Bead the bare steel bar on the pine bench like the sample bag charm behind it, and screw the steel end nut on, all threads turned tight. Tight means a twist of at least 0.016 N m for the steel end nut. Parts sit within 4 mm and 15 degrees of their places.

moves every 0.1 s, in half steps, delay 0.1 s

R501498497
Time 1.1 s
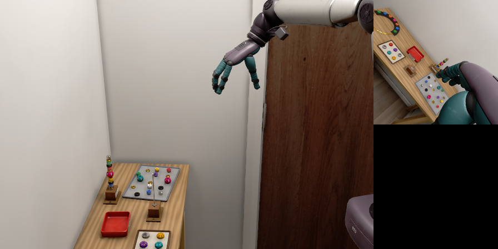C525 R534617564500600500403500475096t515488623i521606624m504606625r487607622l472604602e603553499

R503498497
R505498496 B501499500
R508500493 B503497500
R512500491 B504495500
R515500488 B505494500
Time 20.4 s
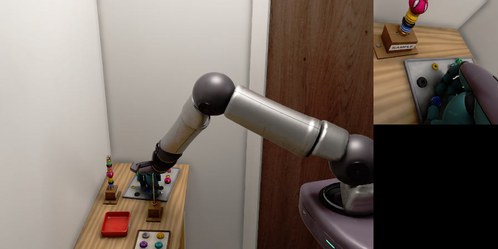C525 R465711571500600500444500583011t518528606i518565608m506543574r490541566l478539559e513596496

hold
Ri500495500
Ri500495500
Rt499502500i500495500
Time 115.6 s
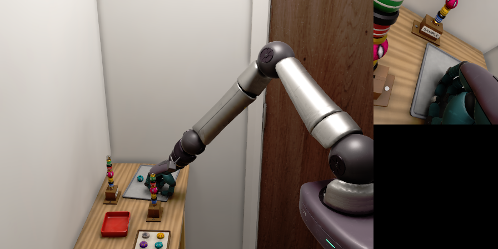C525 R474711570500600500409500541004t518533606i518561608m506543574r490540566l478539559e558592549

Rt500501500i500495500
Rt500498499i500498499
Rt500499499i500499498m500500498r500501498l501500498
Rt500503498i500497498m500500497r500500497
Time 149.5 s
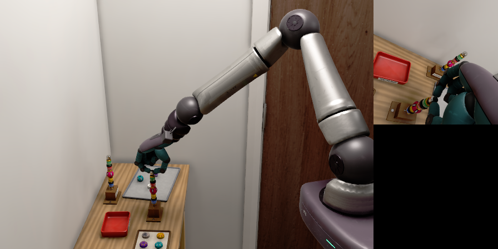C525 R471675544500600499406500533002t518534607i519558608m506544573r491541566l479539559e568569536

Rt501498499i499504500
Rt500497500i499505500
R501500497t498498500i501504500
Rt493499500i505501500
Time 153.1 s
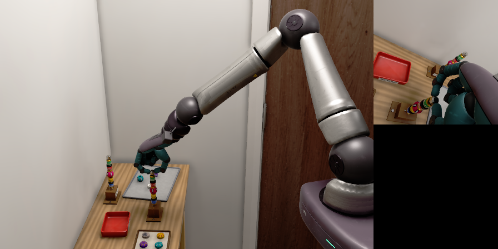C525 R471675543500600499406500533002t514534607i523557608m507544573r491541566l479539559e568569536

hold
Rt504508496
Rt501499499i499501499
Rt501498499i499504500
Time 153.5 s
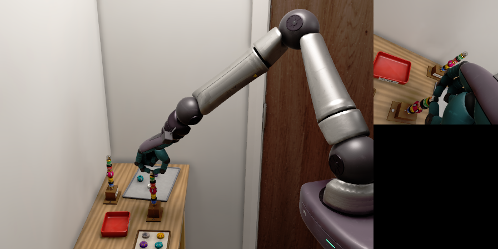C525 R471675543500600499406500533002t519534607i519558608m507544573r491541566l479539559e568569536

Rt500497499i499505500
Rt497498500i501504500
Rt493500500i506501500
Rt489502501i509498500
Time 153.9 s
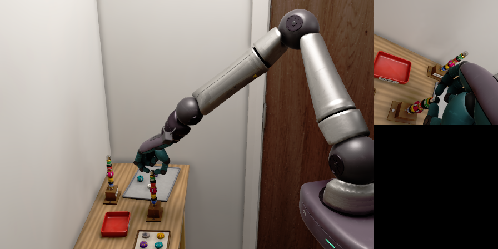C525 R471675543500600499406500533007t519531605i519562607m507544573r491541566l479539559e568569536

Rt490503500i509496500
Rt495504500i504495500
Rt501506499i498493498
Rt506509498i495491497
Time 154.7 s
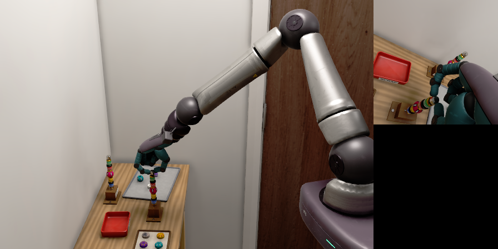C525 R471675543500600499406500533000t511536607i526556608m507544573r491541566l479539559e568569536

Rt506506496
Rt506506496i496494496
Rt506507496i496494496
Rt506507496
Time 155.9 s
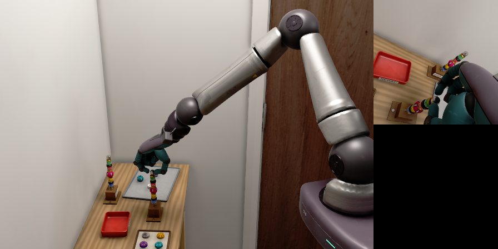C525 R471676543500600499406500533007t518531606i519563608m507544573r491541566l479539559e568569536

Rt493503500i506495500
Rt499505499i500494498
Rt505508498i496492497
Rt506509497i495491496
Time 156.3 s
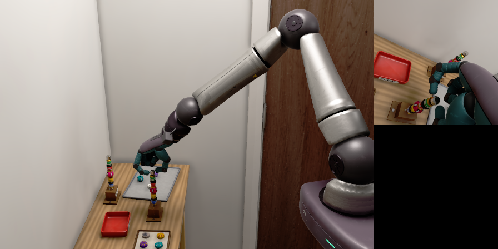C525 R471676543500600499406500533001t508534606i528558607m507544573r491541566l479539559e568569536

Rt506506499i496494498
Rt506505498i496494497
Rt507505497i496494496
Ri496494496
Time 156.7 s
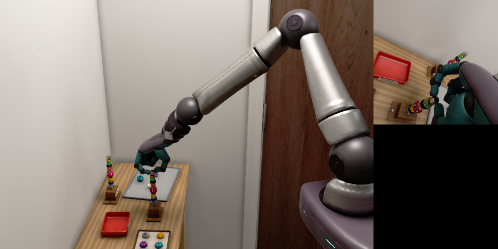C525 R471675543500600499406500533000t510536607i526556608m507544573r491541566l479539559e568569536

Rt506506496i495494496
Rt506507496
Rt506507496i497494496
hold
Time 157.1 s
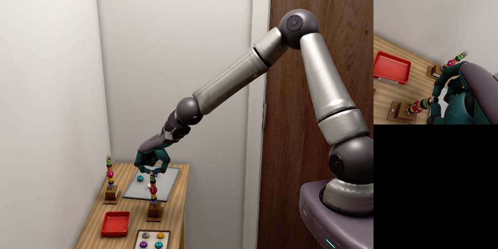C525 R471675543500600499406500533001t516534607i521557608m507544573r491541566l479539559e568569536

Rt504508496
Rt501499500i499502500
Rt501498499i499505500
Rt500497500
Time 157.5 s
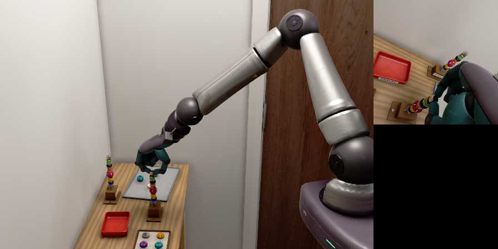C525 R471676543500600499406500533002t519534606i518558607m507544573r491541566l479539559e568569536

Rt497498500i503503500
Rt492500500i507500500
Rt489502500i510497500
Rt491503500i508496500
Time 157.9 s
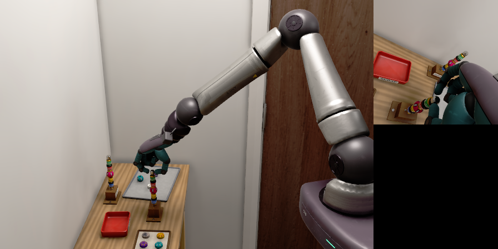C525 R471676543500600499406500533007t516531606i521562608m507544573r491541566l479539559e568569536

Rt496504500i503495499
Rt502507499i497493498
Rt506509498i495491497
Rt506506498i495493497
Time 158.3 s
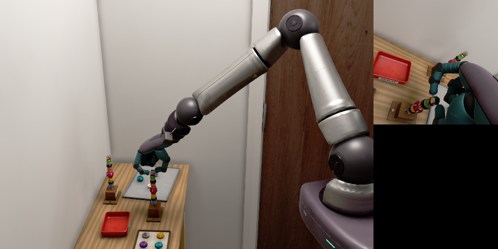C525 R471676543500600499406500533000t508536606i527557607m507544573r491541566l479539559e568569536

Rt506505498
Rt506505497
Rt506506496i496494496
Rt506506496
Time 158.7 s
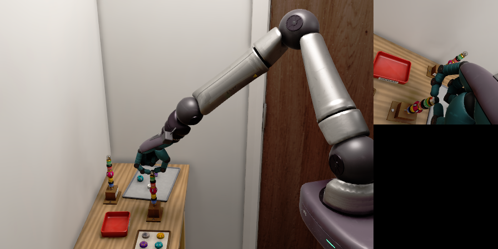C525 R471675543500600499406500533000t511536607i525556608m507544573r491541566l479539559e568569536

Rt507506496i496494496
Rt507507496
Rt507507496
hold
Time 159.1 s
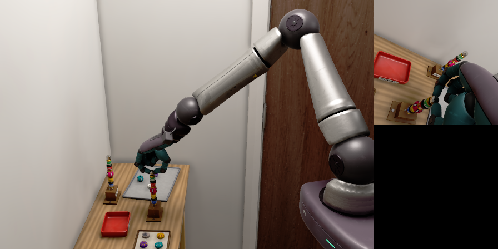C525 R471675543500600499406500533001t515534606i520558608m507544573r491541566l479539559e568569536

Rt503499500i499501500
Rt503498499i498504500
Rt502497499i498506500
Rt499498500i501504500
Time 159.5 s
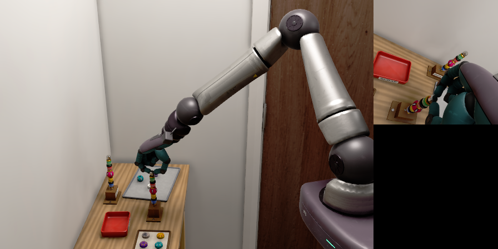C525 R471676544500600499406500533003t518533606i519559608m507544573r491541566l479539559e568569536

Rt494499500i506501500
Rt489501501i509498500
Rt489502500i509496500
Rt494503500i505495499
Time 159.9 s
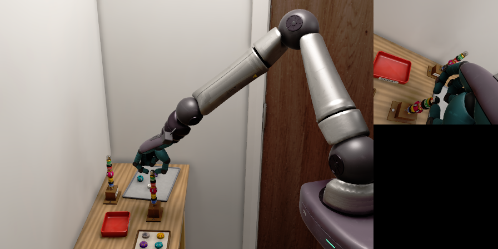C525 R471676543500600499406500533007t514531606i524562608m507544573r491541566l479539559e568569536

Rt500506499i499493498
Rt505509498i495491497
Rt506509497i494492497
Rt506506498i496494498
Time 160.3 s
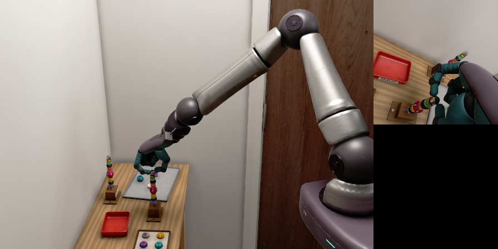C525 R471676543500600499406500533000t509537606i527555606m507544573r491541566l479539559e568569536

Rt507505498
Rt508505497i497494497
Rt508505496i496495496
Rt509506496
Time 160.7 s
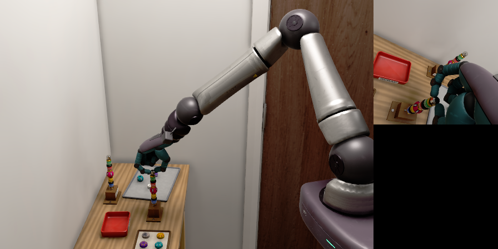C525 R471675543500600500406500533000t509536607i525556608m507544573r491541566l479539559e568569536

Rt510506496i496494496
Rt509507496
Rt507507496i499494497
hold
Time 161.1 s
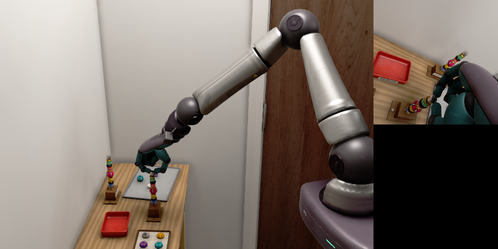C525 R471675544500600499406500533001t515535606i519557607m507544573r491541566l479539559e568569536

Rt503504497i500498498
Rt503500499i499503500
Rt503497499i499507500
Rt502496500
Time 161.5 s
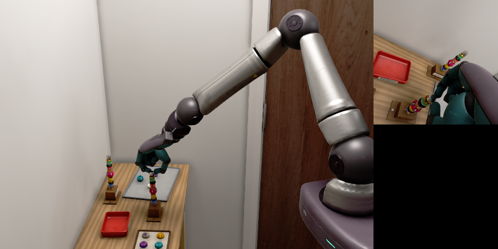C525 R471676544500600499406500533001t517535606i519557607m507544573r491541566l479539559e568569536

hold
hold
Rt499500500
Rt499500500
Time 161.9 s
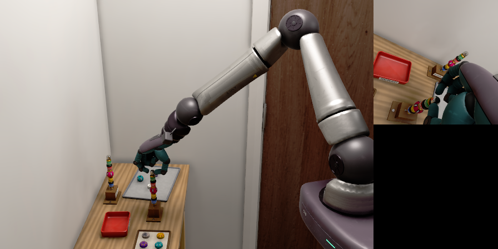C525 R471676543500600499406500533008t519531606i518563607m507544573r491541566l479539559e568569536

Rt499499501m500500501
Ri499501501
hold
Rt498489501i498512500
Rt497488501i498513500
hold
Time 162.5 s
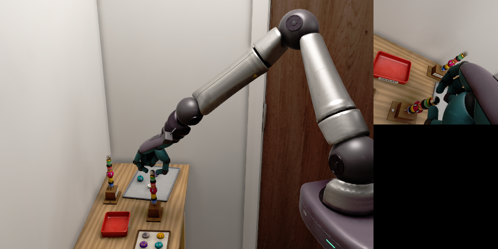C525 R471676543500600499406500533017t517525607i517570608m507544574r491541566l479539559e568569536

Rt499495500
hold
hold
R504492499
R504480499
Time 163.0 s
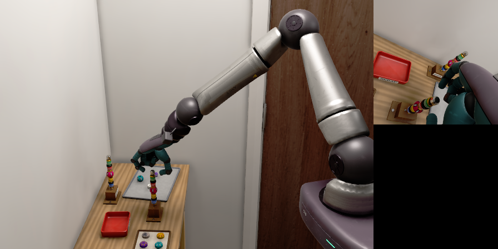C525 R471676543500600499406500533028t516517607i516577608m507544574r491541566l479539559e568569536

R509460496
R518436495
R536420495
R560414494
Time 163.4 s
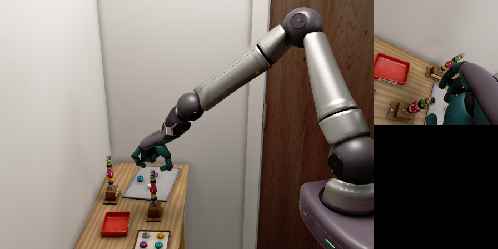C525 R472671543500600499406500533028t516517607i516577608m507544574r491541566l479539559e571568535

R578420492
R586434491
R580450491
R564466493
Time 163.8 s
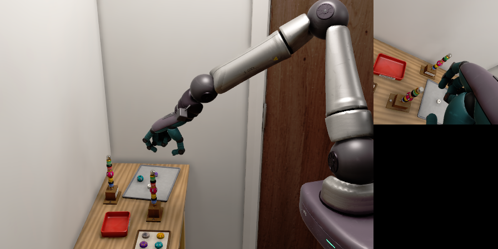C525 R482658543499600500406500533028t516517607i516577608m507544574r491541566l479539559e586562532

R543478494
R525488497
hold
hold
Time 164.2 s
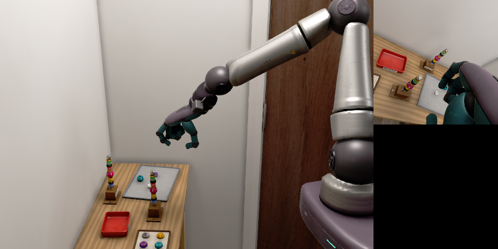C525 R491653542500600500406500533028t516517607i516577608m507544574r491541566l479539559e595559529

hold
hold
hold
hold
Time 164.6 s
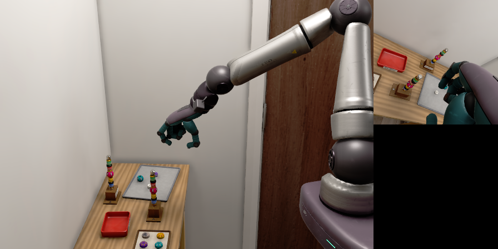C525 R491653542500600499406500533028t516517607i516577608m507544574r491541566l479539559e596559529

hold
hold
hold
hold
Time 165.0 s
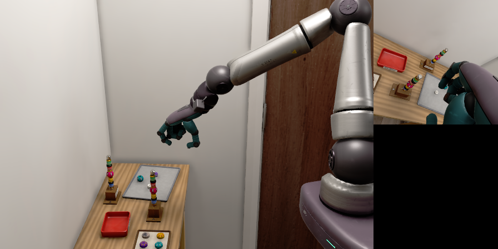C525 R491653542500600499406500533028t516517607i516577608m507544574r491541566l479539559e596559529

done
